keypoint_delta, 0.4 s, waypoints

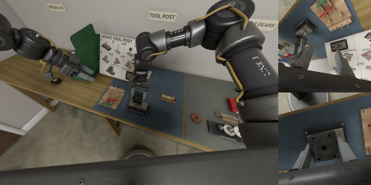R -4 444 321, -9 97 -24, -95 0 32, 56. L -244 313 361, 53 82 21, -37 0 93, 50. Base. Head -4 51. Camera 558, 0 78 62, 100 0 0

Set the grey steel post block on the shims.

R500539500490499502509500496 L500500500 B500500500 E500500
